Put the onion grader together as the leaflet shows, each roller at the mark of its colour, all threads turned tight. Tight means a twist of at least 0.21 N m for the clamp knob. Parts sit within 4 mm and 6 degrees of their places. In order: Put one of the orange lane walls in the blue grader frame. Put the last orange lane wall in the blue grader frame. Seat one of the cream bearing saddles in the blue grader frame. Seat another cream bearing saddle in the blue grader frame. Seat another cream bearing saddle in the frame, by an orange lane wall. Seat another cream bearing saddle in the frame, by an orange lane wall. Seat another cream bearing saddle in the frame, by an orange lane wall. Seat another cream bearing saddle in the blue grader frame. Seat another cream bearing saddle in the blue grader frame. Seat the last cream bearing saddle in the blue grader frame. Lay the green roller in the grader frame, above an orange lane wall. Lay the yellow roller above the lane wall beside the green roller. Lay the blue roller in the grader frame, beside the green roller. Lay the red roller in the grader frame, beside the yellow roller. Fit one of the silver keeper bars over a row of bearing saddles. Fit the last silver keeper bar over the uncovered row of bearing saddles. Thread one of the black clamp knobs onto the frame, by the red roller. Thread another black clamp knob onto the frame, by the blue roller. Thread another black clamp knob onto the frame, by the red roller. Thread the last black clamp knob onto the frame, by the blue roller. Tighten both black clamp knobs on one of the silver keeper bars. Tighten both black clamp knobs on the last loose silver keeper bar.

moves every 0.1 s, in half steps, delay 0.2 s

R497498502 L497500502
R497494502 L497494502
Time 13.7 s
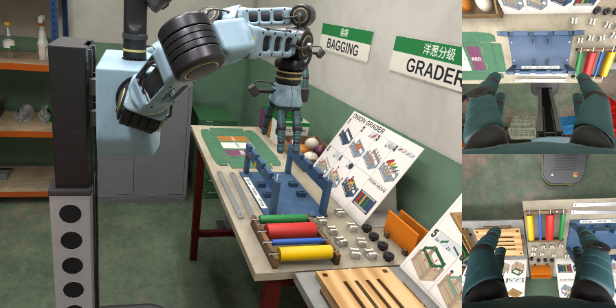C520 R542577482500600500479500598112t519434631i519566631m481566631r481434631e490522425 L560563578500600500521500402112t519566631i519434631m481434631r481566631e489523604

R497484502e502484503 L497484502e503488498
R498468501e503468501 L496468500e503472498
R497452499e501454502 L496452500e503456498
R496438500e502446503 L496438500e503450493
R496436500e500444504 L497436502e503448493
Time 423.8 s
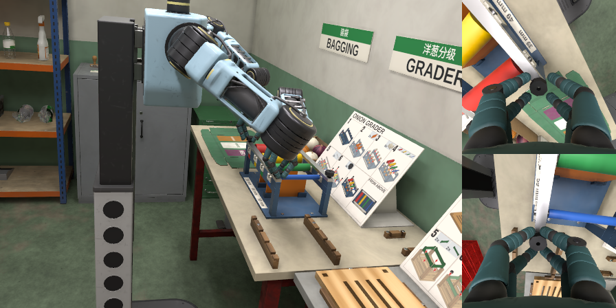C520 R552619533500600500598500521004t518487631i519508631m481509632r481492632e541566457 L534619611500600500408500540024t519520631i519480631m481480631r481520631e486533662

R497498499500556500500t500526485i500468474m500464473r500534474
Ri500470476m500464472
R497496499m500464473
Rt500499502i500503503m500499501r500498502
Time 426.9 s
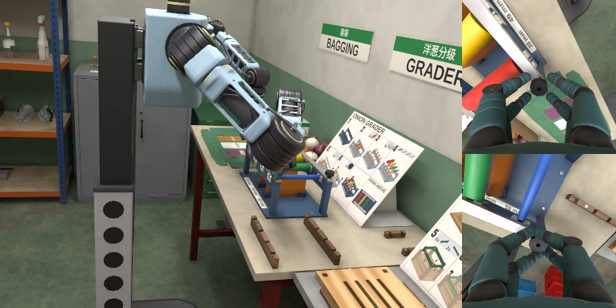C520 R552620532500600500564500423006t519483630i519505628m481515631r481499626e537572458 L534619611500600500408500540024t519520631i519480631m481480631r481520631e486533662

Ri500503500r500494501
Ri500496500r500503500
Rr500507500
Ri500496500
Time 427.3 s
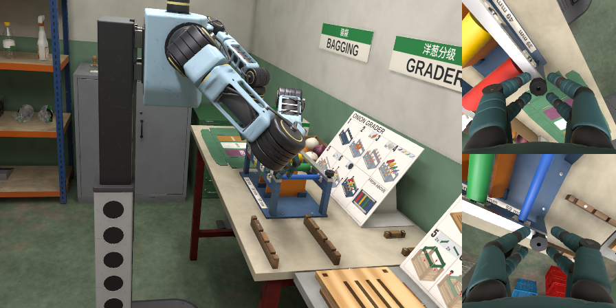C520 R552619533500600500563500423029t519480631i519525631m481520631r481473631e537572458 L534619611500600500408500540024t519520631i519480631m481480631r481520631e486533662

hold
hold
hold
hold
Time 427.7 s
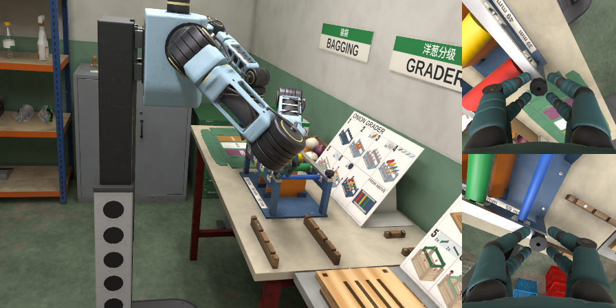C520 R552619533500600500563500423024t519480631i519520631m481520631r481480631e537572458 L534619611500600500408500540024t519520631i519480631m481480631r481520631e486533662

hold
R499500498
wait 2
R498468494t500488500i500512500m500512500r500488500 L496468500500504500500t500511500i500489500m500489500r500511500
R497432488t500482500i500518500m500518500r500482500e516476492 L493436507t500518500i500482500m500482500r500518500
R497394469e530438473 L485396524
R495372448e537398450 L475374542
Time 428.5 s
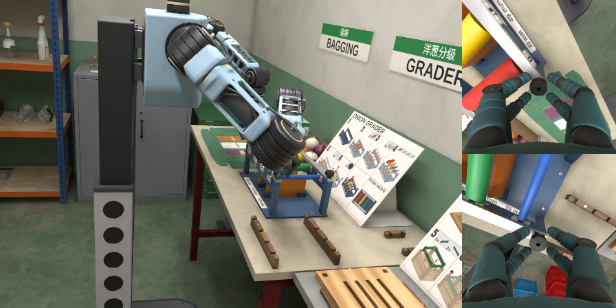C520 R553616533500600500563500423035t519474631i519525631m481525631r481475631e538571458 L534616611500600500409500541034t519526632i519475632m481475631r481524632e484531663

R494370428e524390433 L464370559
R492382417e502404425 L460384568
R491410423e487428435 L462410562
R492438439e483440444 L470438550
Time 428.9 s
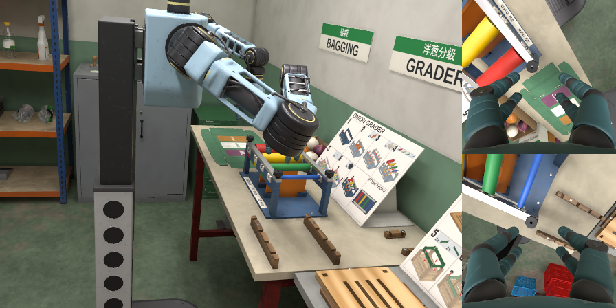C520 R552597524501600501563500423059t519462631i519537631m481537631r481462631e542555448 L530597619501600500409501542059t519538631i519463631m481462631r481537631e468529666

R497464462 L482466531
L491484515
R500494493
hold
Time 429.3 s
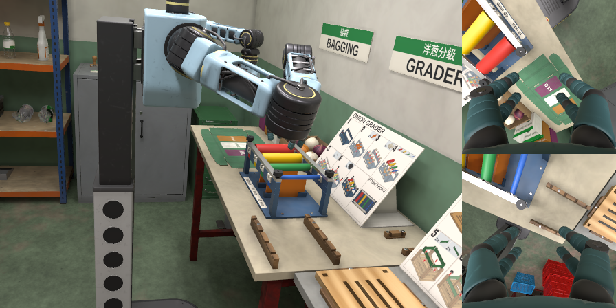C520 R551587515501600501563500423060t519462631i519538631m481538631r481462631e539548441 L526587626501600500409501542060t519538631i519462631m481462631r481538631e460530667

hold
hold
hold
hold
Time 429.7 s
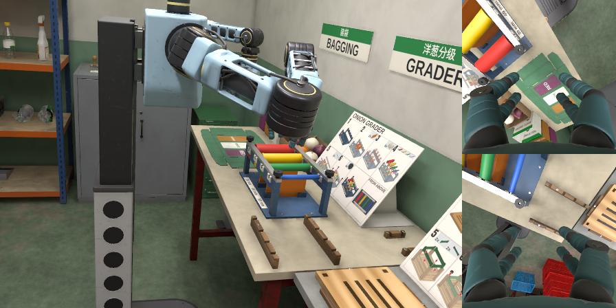C520 R551586515500600500563500423060t519462631i519538631m481538631r481462631e539548441 L526587627500600500409500542060t519538631i519462631m481462631r481538631e460530667

hold
hold
hold
hold
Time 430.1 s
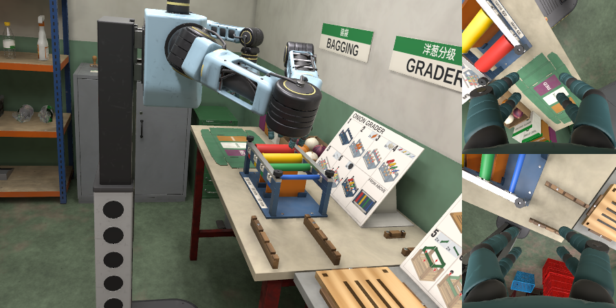C520 R551586515500600500563500423060t519462631i519538631m481538631r481462631e539548441 L526587627500600500409500542060t519538631i519462631m481462631r481538631e460530667

hold
hold
hold
hold
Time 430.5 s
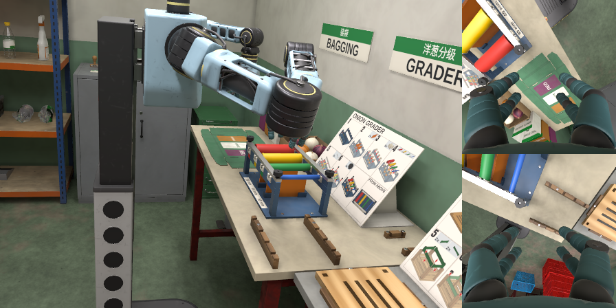C520 R551586515500600500563500423060t519462631i519538631m481538631r481462631e539548441 L526587627500600500409500542060t519538631i519462631m481462631r481538631e460530667

done
